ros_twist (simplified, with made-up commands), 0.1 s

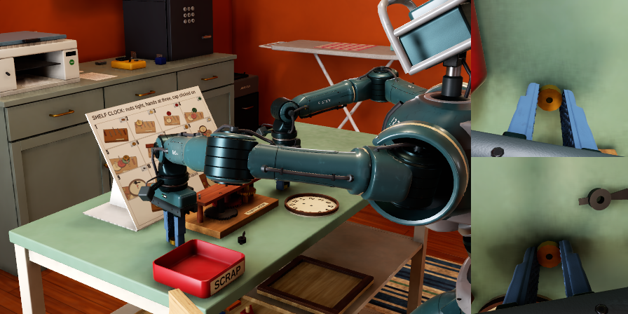R 479 -225 20, 0 0 -100, -10 -99 0, 23. L 555 206 19, -1 0 -100, 93 -36 -1, 24. Base. Camera -147 1251 604, 44 -84 -30, -89 -46 0

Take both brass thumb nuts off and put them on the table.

right_twist: {linear: {x: 0.002, y: 0.000, z: -0.024}, angular: {x: 0.00, y: 0.00, z: 0.00}}
right_gripper: {position: 0.000}
left_twist: {linear: {x: 0.000, y: 0.000, z: -0.024}, angular: {x: 0.00, y: 0.00, z: 0.00}}
left_gripper: {position: 0.000}
cmd_vel: {linear: {x: 0.000, y: 0.000}, angular: {z: 0.00}}
